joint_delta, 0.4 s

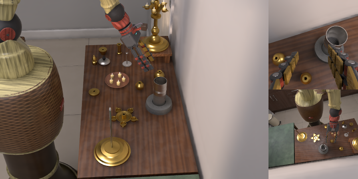R joints -32 15 40 105 -104 22 -38, 561 216 978, 54 -9 -83, -17 -99 0, 63. Torso joints 341. Camera 570 -1107 1980, -4 75 -66, 100 6 1

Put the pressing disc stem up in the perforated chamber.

R395483543486461496538482
